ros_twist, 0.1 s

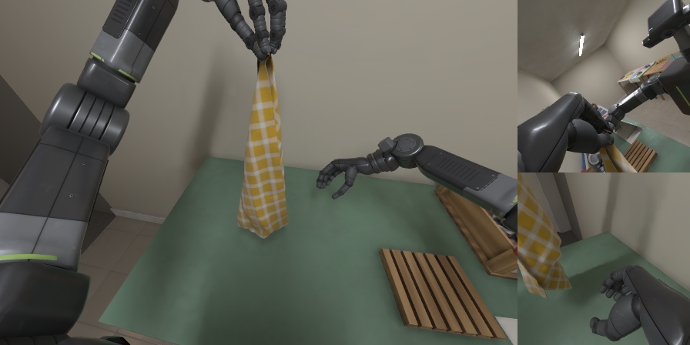R 509 -107 202, -49 42 -76, 70 71 -7, 43, tips 15 18 124, 21 76 125, 4 76 126, -13 77 121, -28 78 109. L 400 78 585, -25 -52 -82, 34 74 -57, 0, tips 15 -36 126, 21 -49 125, 4 -49 127, -13 -47 122, -28 -49 109. Base. Head 12 42. Camera 75 17 632, 73 16 -67, 21 -98 0

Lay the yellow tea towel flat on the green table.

right_twist: {linear: {x: -0.024, y: 0.031, z: -0.002}, angular: {x: 0.09, y: 0.03, z: -0.09}}
right_gripper: {position: 0.043}
right_thumb: {thumb_x: 0.000, thumb_y: 0.000, thumb_z: 0.000}
right_index: {index_x: 0.000, index_y: 0.000, index_z: 0.000}
right_middle: {middle_x: 0.000, middle_y: 0.000, middle_z: 0.000}
right_ring: {ring_x: 0.000, ring_y: 0.000, ring_z: 0.000}
right_little: {little_x: 0.000, little_y: 0.000, little_z: 0.000}
left_twist: {linear: {x: 0.000, y: 0.000, z: 0.000}, angular: {x: 0.00, y: 0.00, z: 0.00}}
left_gripper: {position: 0.000}
left_thumb: {thumb_x: 0.000, thumb_y: 0.000, thumb_z: 0.000}
left_index: {index_x: 0.000, index_y: 0.000, index_z: 0.000}
left_middle: {middle_x: 0.000, middle_y: 0.000, middle_z: 0.000}
left_ring: {ring_x: 0.000, ring_y: 0.000, ring_z: 0.000}
left_little: {little_x: 0.000, little_y: 0.000, little_z: 0.000}
cmd_vel: {linear: {x: 0.000, y: 0.000}, angular: {z: 0.00}}
head: {pan: 0.00, tilt: 0.00}
